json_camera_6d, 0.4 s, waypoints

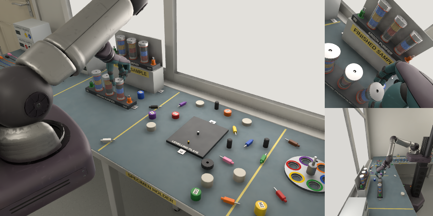R -183 -120 1204, 4 84 55, 51 -49 71, 38, tips 15 17 125, 24 70 126, 7 71 126, -10 40 66, -21 39 60. Base. Camera 665, -4 -84 -55
{"arm": {"position": [-0.183, -0.120, 1.204], "rotation": [-0.858, -0.253, 0.446, 0.511, -0.488, 0.707], "gripper": 0.038, "thumb": [0.015, 0.017, 0.125], "index": [0.024, 0.070, 0.126], "middle": [0.007, 0.071, 0.126], "ring": [-0.010, 0.040, 0.066], "little": [-0.021, 0.039, 0.060]}, "base": [0.000, 0.000, 0.000]}

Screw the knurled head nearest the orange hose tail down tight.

{"arm": {"position": [-0.183, -0.120, 1.204], "rotation": [-0.857, -0.255, 0.448, 0.514, -0.485, 0.707], "gripper": 0.020, "thumb": [0.017, 0.043, 0.118], "index": [0.022, 0.058, 0.122], "middle": [0.006, 0.060, 0.122], "ring": [-0.010, 0.040, 0.063], "little": [-0.021, 0.039, 0.057]}, "base": [0.000, 0.000, 0.000]}
